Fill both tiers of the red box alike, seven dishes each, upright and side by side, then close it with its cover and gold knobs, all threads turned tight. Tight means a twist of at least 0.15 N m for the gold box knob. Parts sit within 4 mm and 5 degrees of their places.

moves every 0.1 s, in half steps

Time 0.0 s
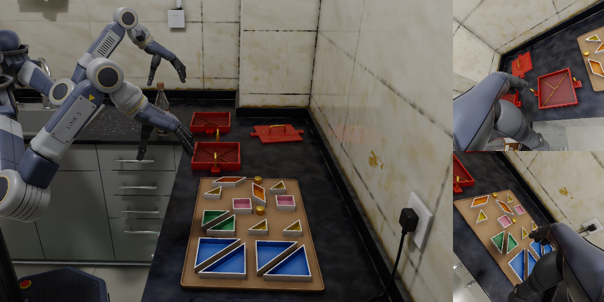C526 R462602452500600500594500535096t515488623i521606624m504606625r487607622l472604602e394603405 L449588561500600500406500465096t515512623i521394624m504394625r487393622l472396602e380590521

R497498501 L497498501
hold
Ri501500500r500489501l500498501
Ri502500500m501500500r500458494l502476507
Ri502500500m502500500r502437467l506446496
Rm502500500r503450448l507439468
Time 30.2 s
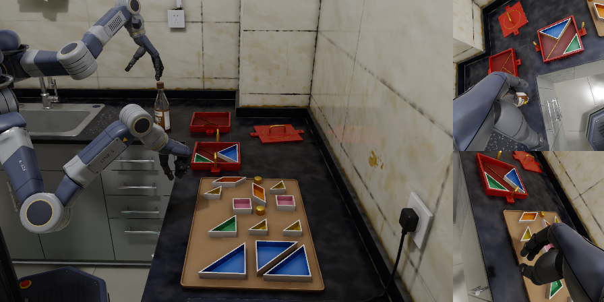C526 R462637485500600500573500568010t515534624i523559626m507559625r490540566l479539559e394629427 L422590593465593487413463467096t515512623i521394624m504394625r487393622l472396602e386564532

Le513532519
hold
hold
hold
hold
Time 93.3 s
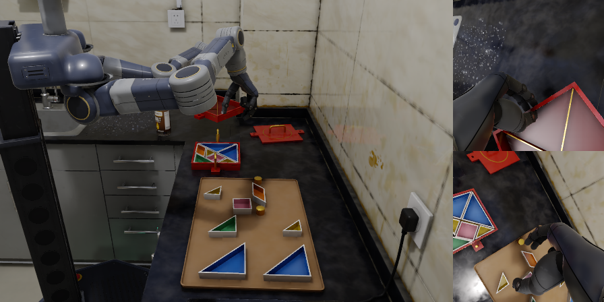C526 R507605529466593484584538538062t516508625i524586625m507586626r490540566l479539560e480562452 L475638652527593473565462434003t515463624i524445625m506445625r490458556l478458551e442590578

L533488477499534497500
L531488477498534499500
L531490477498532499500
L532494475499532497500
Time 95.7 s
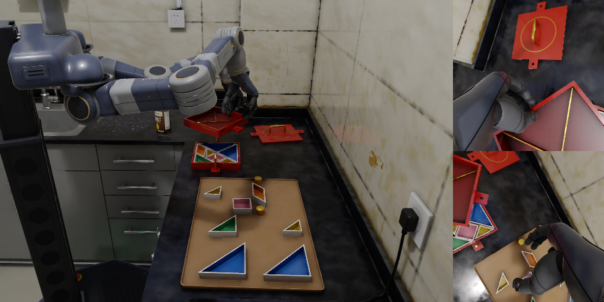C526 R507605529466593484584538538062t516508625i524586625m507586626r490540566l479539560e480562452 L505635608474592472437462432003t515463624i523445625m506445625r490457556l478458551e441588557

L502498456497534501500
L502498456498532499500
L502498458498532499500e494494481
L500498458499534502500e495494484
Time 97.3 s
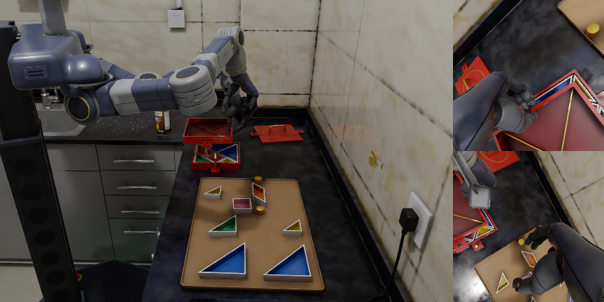C526 R507605529466593484584538538062t516508625i524586625m507586626r490540566l479539560e480562452 L506640579462592500408462502003t515463624i523445625m506445625r490457556l478458551e436590543

hold
hold
hold
hold
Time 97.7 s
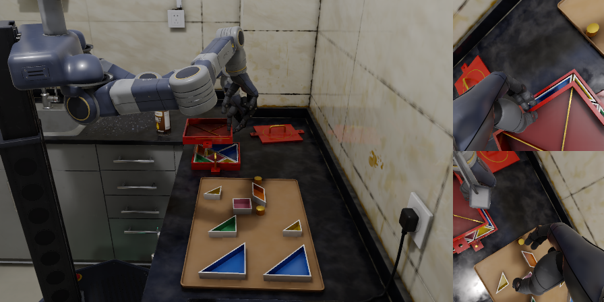C526 R507605529466593484584538538062t516508625i524586625m507586626r490540566l479539560e480562452 L506640579462592500408462502003t515463624i523445625m506445625r490457556l478458551e436590543

R495498502
hold
hold
hold
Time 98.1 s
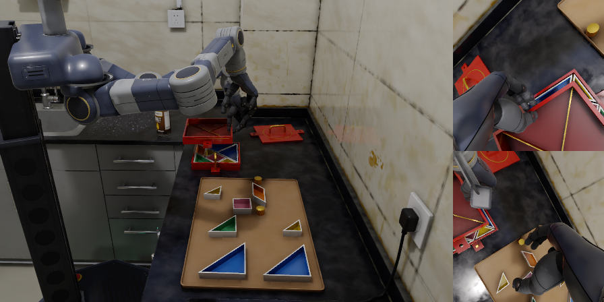C526 R507605529466593484584538538062t516508625i524586625m507586626r490540566l479539560e480562452 L506640579462592500408462502003t515463624i523445625m506445625r490457556l478458551e436590543

L506498494502502501500
L515500486501502503500
L527500477
L532502473499502502500
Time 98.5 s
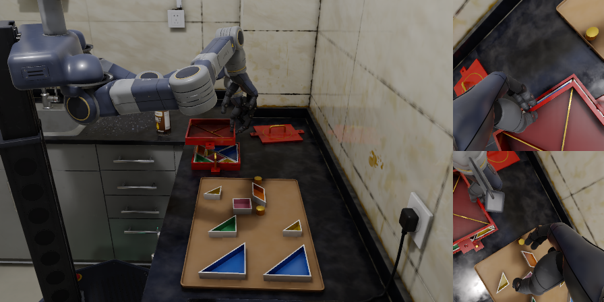C526 R507605529466593484584538538062t516508625i524586625m507586626r490540566l479539560e480562452 L510641576461592501408461502003t515463624i523445625m506445625r490457556l478458551e437589545

L524510479499504502500
L510514489
L502508494
hold
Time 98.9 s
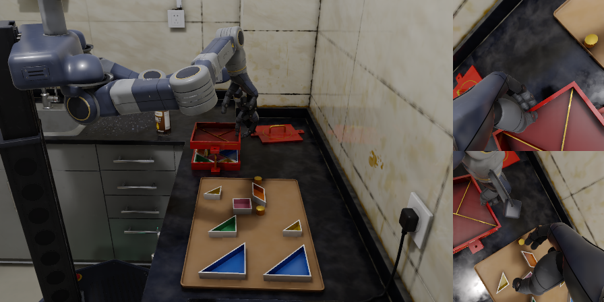C526 R507605529466593484584538538062t516508625i524586625m507586626r490540566l479539560e480562452 L514643573460592502408460504003t515463624i523445625m506445625r490457556l478458551e438589549

L496498501
hold
Lt501480492
hold
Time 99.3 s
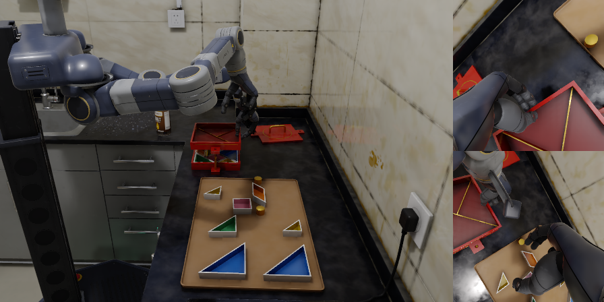C526 R507605529466593484584538538062t516508625i524586625m507586626r490540566l479539560e480562452 L514644572460592502408460504003t515463624i523445625m506445625r490457556l478458551e438590549

hold
L497498503499498502500
L497500503
L496504501499498502500
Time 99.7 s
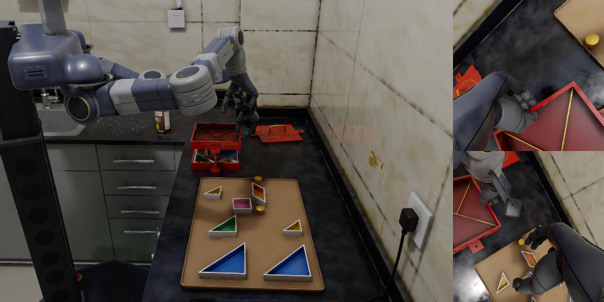C526 R507605529466593484584538538062t516508625i524586625m507586626r490540566l479539560e480562452 L514644573460592501408460503003t515463624i523445625m506444625r490457556l478458551e438590549

L496506499
L496508501
hold
L496500501
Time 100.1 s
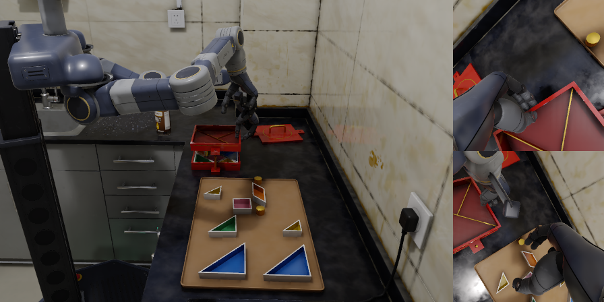C526 R507605529466593484584538538062t516508625i524586625m507586626r490540566l479539560e480562452 L514646573460592501408460503003t515463624i523445625m506444625r490457556l478458551e438591549

hold
hold
hold
L498496499
hold
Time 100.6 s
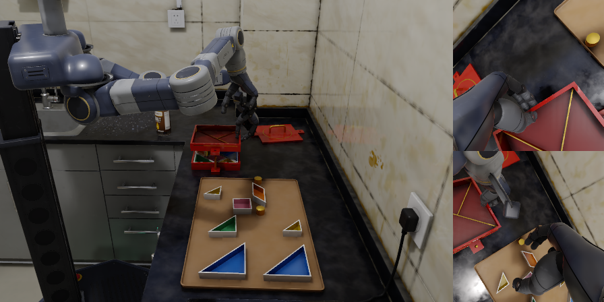C526 R507605529466593484584538538062t516508625i524586625m507586626r490540566l479539560e480562452 L514646572460592501408460503003t515463624i523445625m506444625r490457556l478458551e438590549

L497494501
L497496503
Le502492507
L497498503
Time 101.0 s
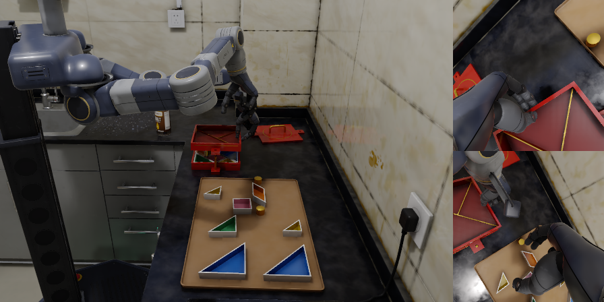C526 R507605529466593484584538538062t516508625i524586625m507586626r490540566l479539560e480562452 L514646573460592501408460503003t515463624i523445625m506445625r490457556l478458551e438590549

L495496502
hold
L494496500
L495496496
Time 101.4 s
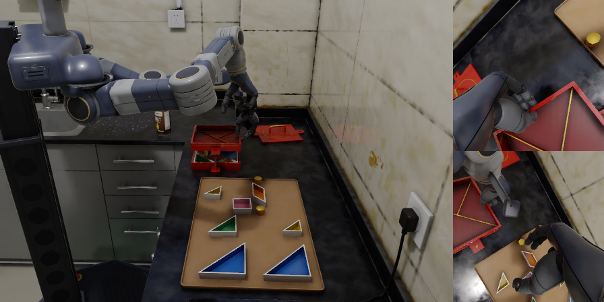C526 R507605529466593484584538538062t516508625i524586625m507586626r490540566l479539560e480562452 L514645573460592501408460503003t515463624i523445625m506445625r490457556l478458551e438590549

hold
L497498497
L497500501
hold
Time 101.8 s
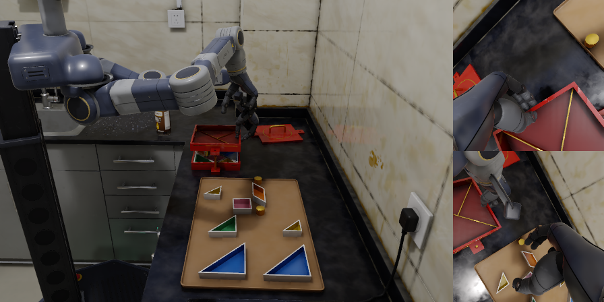C526 R507605529466593484584538538062t516508625i524586625m507586626r490540566l479539560e480562452 L514646572460592501408460503003t515463624i523445625m506444625r490457556l478458551e438590549

hold
hold
L496492501502500501500
L496486501
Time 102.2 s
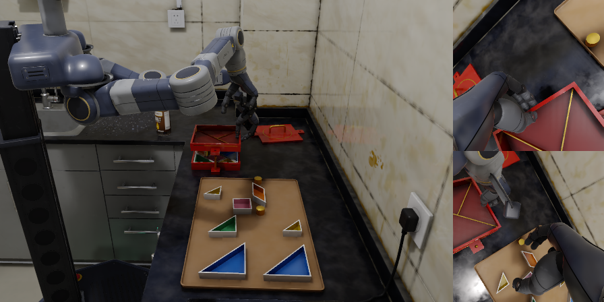C526 R507605529466593484584538538062t516508625i524586625m507586626r490540566l479539560e480562452 L514645572460592501408460503003t515463624i523445625m506444625r490457556l478458551e438590549

L497486501503498499500
L497490501
hold
L496496501
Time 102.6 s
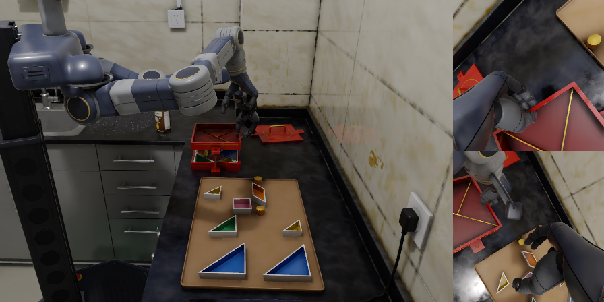C526 R507605529466593484584538538062t516508625i524586625m507586626r490540566l479539560e480562452 L514644572461592502408461501003t515463624i523445625m506444625r490457556l478458551e438589548

hold
hold
hold
L496500499501500503500
L496502499
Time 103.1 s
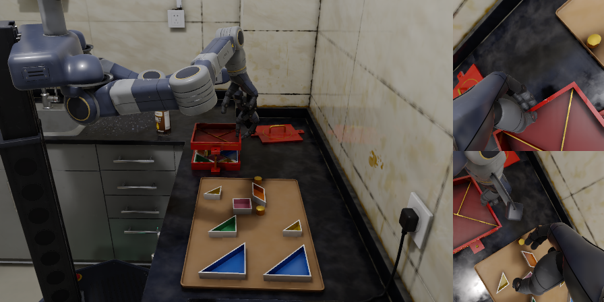C526 R507605529466593484584538538062t516508625i524586625m507586626r490540566l479539560e480562452 L514644572460592502408460501003t515463624i523445625m506444625r490457556l478458551e438589548

L496504501
L497506503
L496506501
L496502501
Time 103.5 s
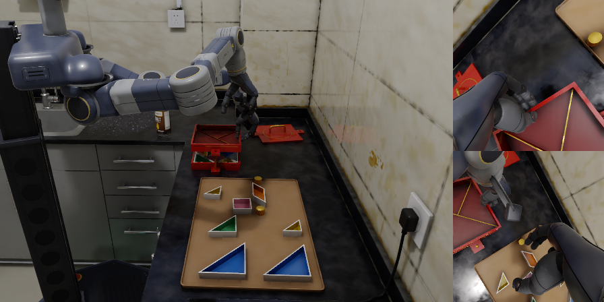C526 R507605529466593484584538538062t516508625i524586625m507586626r490540566l479539560e480562452 L514646572460592502408460501003t515463624i523445625m506444625r490457556l478458551e438590548

Lt503479492i498509497
hold
hold
L496506501
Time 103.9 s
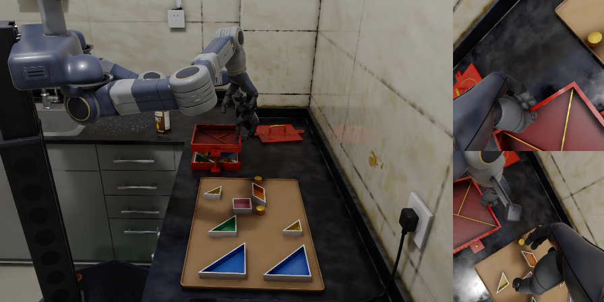C526 R507605529466593484584538538062t516508625i524586625m507586626r490540566l479539560e480562452 L514646572460592502408460501003t515463624i523445626m506444625r490457556l478458551e438590548

L496514501
L495518502
L497518503498500499500
L497516501
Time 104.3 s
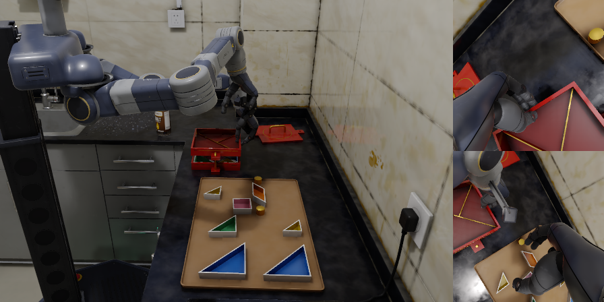C526 R507605529466593484584538538062t516508625i524586625m507586626r490540566l479539560e480562452 L514650573461592502408461502003t515463624i523445626m506444625r490457556l478458551e437592548

L496512501
L496506501
hold
hold
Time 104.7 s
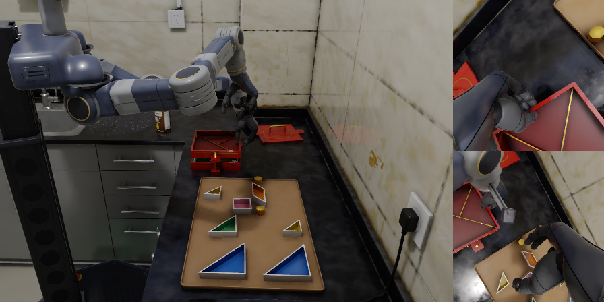C526 R507605529466593484584538538062t516508625i524586625m507586626r490540566l479539560e480562452 L514652572461592502408461502003t515463624i523445626m506444625r490457556l478458551e437594549

L496504501
L497514503497500501500
L497518501
L497516501
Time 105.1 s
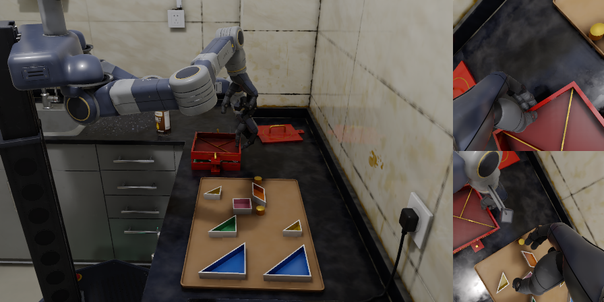C526 R507605529466593484584538538062t516508625i524586625m507586626r490540566l479539560e480562452 L514655573461592501408461502003t515462624i523445626m506445625r490457556l478458551e437595550

L496512501500500500500
L496508501
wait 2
L497498501
hold
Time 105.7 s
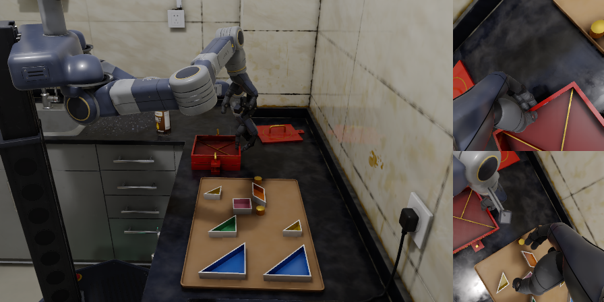C526 R507605529466593484584538538062t516508625i524586625m507586626r490540566l479539560e480562452 L514657573461592501408461502003t515463624i523445626m506445625r490457556l478458551e437596550

hold
L496500501500500500500t501484494i499507497m500506497
Lt500495498i500502499m500502499
Lt500501500i500499500m500499500
Lt500502500i500498500m500498500
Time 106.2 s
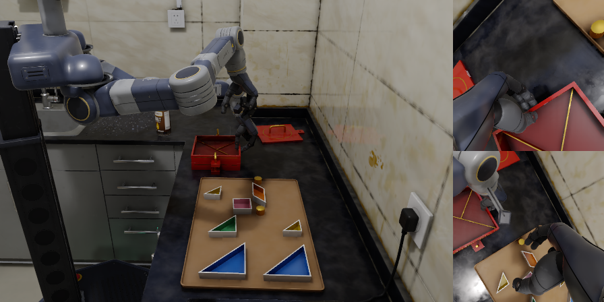C526 R507605529466593484584538538062t516508625i524586625m507586626r490540566l479539560e480562452 L514657573461592501408461502005t515464624i523444626m506444625r490457556l478458551e437596550

Lt500503500i500497500m500496500
Lt500504500i500496500m500495500
Lt500504500i500493500m500494500r500502504l501502503
Li500495500m500496500r500501503l501503504
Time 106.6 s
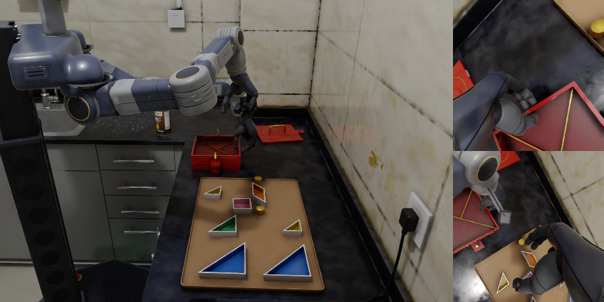C526 R507605529466593484584538538062t516508625i524586625m507586626r490540566l479539560e480562452 L514658573461592501408461502014t515468624i523439626m506439625r490458556l478458551e437596550

Lr500502507l500501504
Lr500501504l500501502
L497496501l500500502
L497486501r500500502
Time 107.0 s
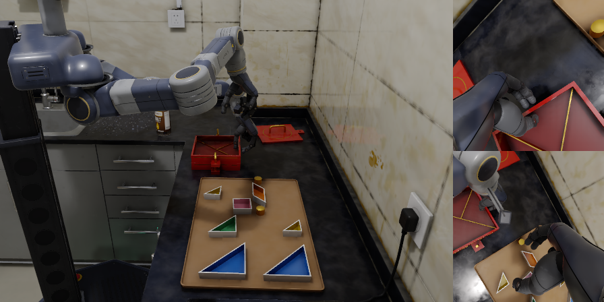C526 R507605529466593484584538538062t516508625i524586625m507586626r490540566l479539560e480562452 L514657573461592501408461502018t515469624i523436626m506437625r490460562l478460556e437596550

L497476501r500500502l500500502e504482501
L496468499r500500502
L496466499r500500502l500500502
L497472501r500500502
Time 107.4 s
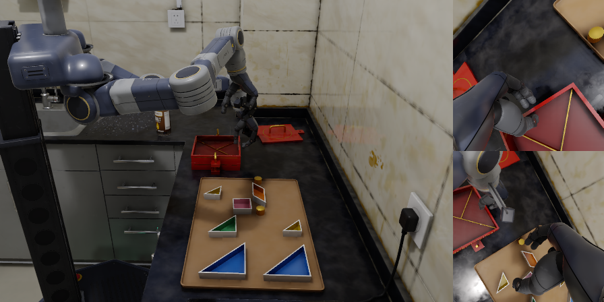C526 R507605529466593484584538538062t516508625i524586625m507586626r490540566l479539560e480562452 L514651572461592501408461502018t515469624i523436626m506436625r490460565l478460558e437593549

L497480503l501500501
hold
Ll501501501
hold
hold
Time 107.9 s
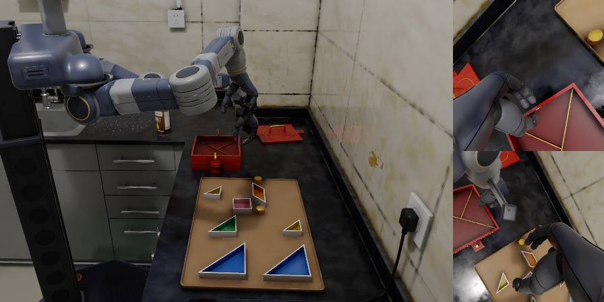C526 R507605529466593484584538538062t516508625i524586625m507586626r490540566l479539560e480562452 L514649573461592501408461502018t515469624i523436626m506436625r490460566l479461559e437592549

R507508485501504498500t499508500i500491500m500491500 L496478507
R518518466501506496500t499511500i500488500m500488500 L495458521
R532530443502510494500t500511500i500488500m500488500 L491450552501500498500
R545540424503514492500t500510500i500488500m500487500e478526442 L484454583
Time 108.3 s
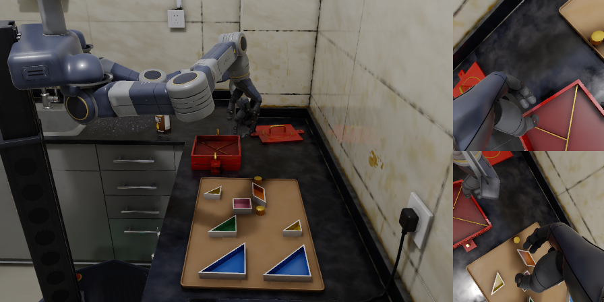C526 R512609522468594486587535535042t515518625i524575625m507574626r490540566l479539560e478565446 L513642578461592501408461502018t515469624i523436626m506436625r490460566l479461560e438589550

R552548416503516491500t500510500i500488500m500487500e473532438 L475466604
R553550412504516489500t500510500i500488500m500488500e468534438 L464482612
R553550412504516489500t500511500i500494500m500494500e468534445 L444492603e509498530
R554550411501516490500t500505500i500496500m500497500e469534454 L423494590e500504506
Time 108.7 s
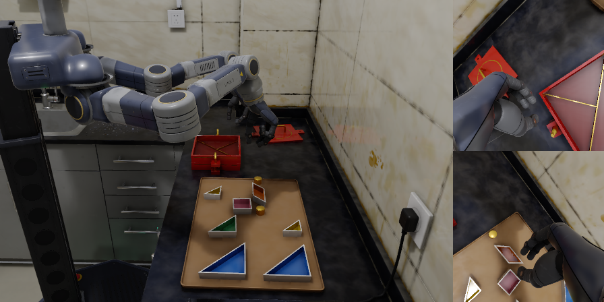C526 R524620503473596493593528525016t515530625i524561626m507560626r490540566l479539560e471572433 L506637601462592501408462502018t515469624i523436626m506436625r490460566l479461560e441587558

R552550408501516490500t500505500e471534461 L400498563501500498500e496510482
R552550408502516488500t500503499i499497500m500497499r500500499e474534466 L388500538
R554548411502516488500t500502500i500499500m500500499r499500500 L385498516
R554550411502516488500r499500500 L391500505
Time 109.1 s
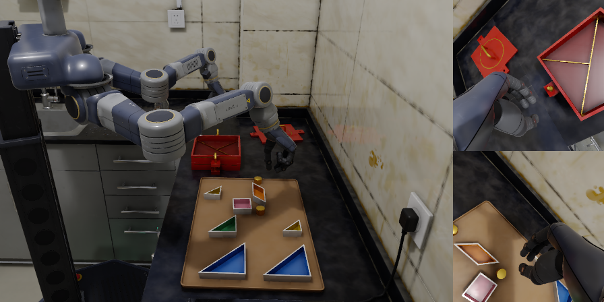C526 R536632483480598497597521513009t515535624i524559626m507558625r490540566l479539560e465580425 L483637611463593501407463502018t515469624i523436626m506436625r490460566l479461560e438590550

R553552412499516489500r500500501e484532486 L415500501
R552556416499516489500r501500500e488530492 L444500498
R547560423499516489500e491538497 L471500499
R540562433499514489500e492536499
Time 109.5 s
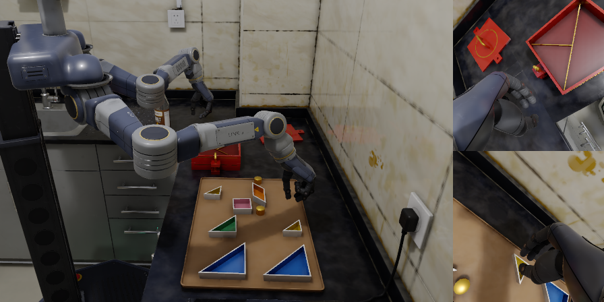C526 R548644464487599500599513502010t515534625i524559626m507560625r490540566l479539560e461587422 L470637611463593501407463502018t515469624i523436626m506436625r490460566l479461560e436592546

R526554456499510491500
R513540479500508494500
R504522495
hold
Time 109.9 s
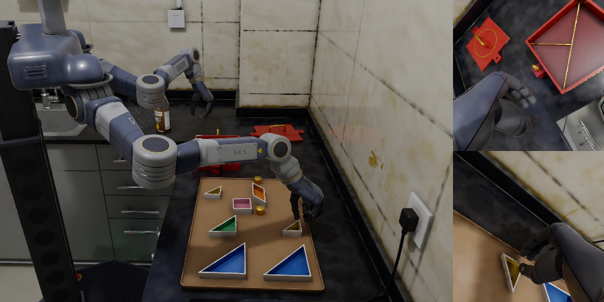C526 R553654457491600500599509496010t515534625i524559626m507560625r491540566l479539560e460592423 L470637611462593501407462502018t515469624i523436626m506436625r490460566l479461560e436592546

R497498503499500497500
R497496501
hold
hold
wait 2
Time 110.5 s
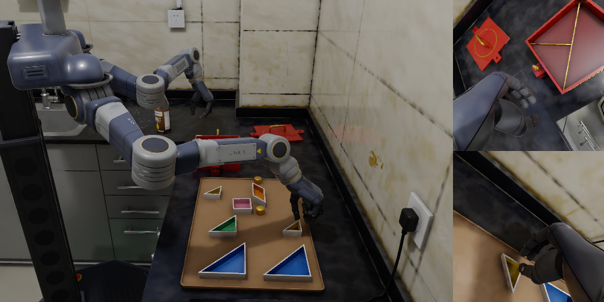C526 R553654457492600500600508496010t515534625i524559626m507560625r491540566l479539560e460593423 L470637611462593501407462502018t515469624i523436626m506436625r490460566l479461560e436592546

R497496503
hold
hold
hold
R498516499
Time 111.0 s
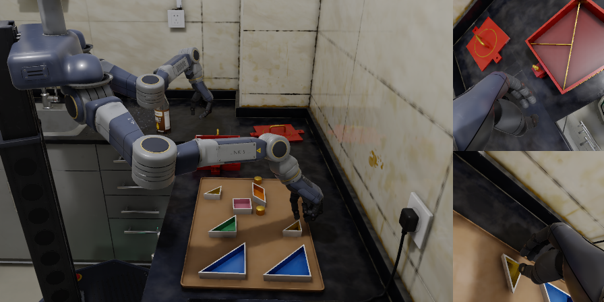C526 R553654458492600500600508496010t515534625i524559626m507560625r491540566l479539560e460592423 L470637611462593501407462502018t515469624i523436626m506436625r490460566l479461560e436592546

R498532499
R497538501
R497534501
R497524501
